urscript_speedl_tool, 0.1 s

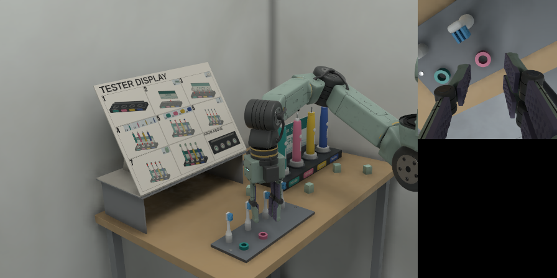R 113 517 978, 1 100 1, 95 -1 30, 36. Base. Camera 1442, -1 31 95, 100 4 0

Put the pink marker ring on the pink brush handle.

speedl(in_tool([0.003, -0.009, 0.038, 0.01, -0.03, -0.02]), a=5)
rq_move(178)
set_base([0.000, 0.000, 0.00])
